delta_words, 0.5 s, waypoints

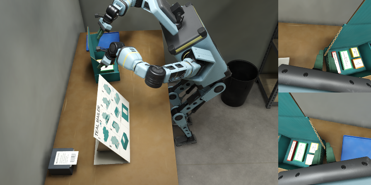R -330 1142 1597, -56 78 -29, -47 -1 88, 10. L -290 1145 1290, -61 78 14, 22 0 98, 10. Base. Camera 1323, -3 74 68, 100 4 0

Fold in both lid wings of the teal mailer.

R right 25 down 9 near 32 tipnear 2 cw 21 tipleft 5 close 10 L right 16 down 10 away 38 tipaway 1 ccw 20 tipleft 5 close 10 B500500500
